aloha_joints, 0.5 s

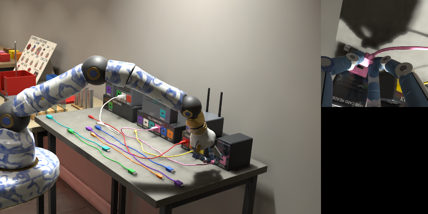R joints 44 51 2 63 28 48 -151, 629 -391 43, 51 4 -86, -6 100 1, 8, tips 0 -26 145, 3 2 145, -6 2 147. Torso joints 413. Base. Camera -424 -1419 653, 59 75 -28, 80 -60 6
[0.759, 0.891, 0.042, 1.096, 0.483, 0.831, -2.637, 0.06, 0.000, -0.026, 0.145, 0.003, 0.002, 0.145, -0.006, 0.002, 0.147, 0.413, 0.000, 0.000, 0.000]

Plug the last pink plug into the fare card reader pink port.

[0.763, 0.888, 0.069, 1.117, 0.498, 0.771, -2.675, 0.18, 0.000, -0.004, 0.135, -0.024, -0.014, 0.120, 0.026, -0.015, 0.119, 0.413, 0.000, 0.000, 0.000]
